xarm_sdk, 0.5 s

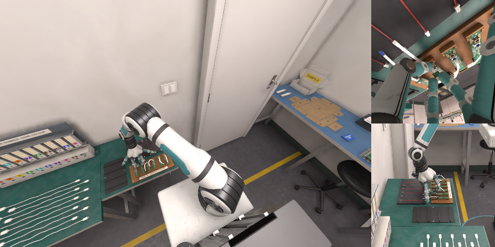R 475 304 842, -41 0 -91, -91 0 41, 19, tips 0 -17 146, 113 -37 129, 10 14 147, -11 15 147, -113 -36 129. Base. Camera 12 158 1731, 58 -26 -77, -40 -92 0
arm.set_servo_cartesian([475.3, 304.3, 842.4, 155.8, -0.2, -89.7])
arm.set_gripper_position(103)
arm.move_thumb(0.0, -17.2, 146.5)
arm.move_index(113.3, -36.8, 128.8)
arm.move_middle(10.5, 14.1, 146.8)
arm.move_ring(-10.7, 14.5, 146.8)
arm.move_little(-112.5, -36.5, 129.4)
base.move(0.0, 0.0, 0.0)

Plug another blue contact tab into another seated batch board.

arm.set_servo_cartesian([475.3, 306.3, 845.4, 155.8, -0.1, -89.6])
arm.set_gripper_position(129)
arm.move_thumb(0.0, -23.9, 149.3)
arm.move_index(112.7, -36.5, 128.9)
arm.move_middle(10.2, 13.7, 146.5)
arm.move_ring(-10.7, 14.4, 146.8)
arm.move_little(-112.8, -36.4, 129.2)
base.move(0.0, -0.2, 0.0)
